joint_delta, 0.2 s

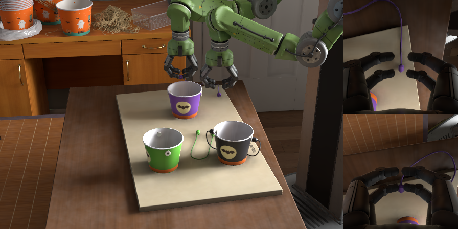R joints 6 -28 66 63 132 128 -21, 430 -248 50, -3 -4 -100, -85 53 1, 3, tips 18 -10 131, 18 9 130, -18 12 132, -18 -12 132. L joints -47 12 4 94 129 140 142, 355 -119 43, -3 -5 -100, -85 53 0, 22, tips 19 19 130, 18 -19 131, -18 -19 130, -18 19 131. Torso joints 756. Base. Camera 1351 1366 924, -42 -77 -49, -87 49 -1

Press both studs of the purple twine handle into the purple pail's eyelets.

R500500500500500500500499t500500500i500500500m500492496r500508496 L500499499500502498501500t500499500i500500500m500501500r500499500 B500500500
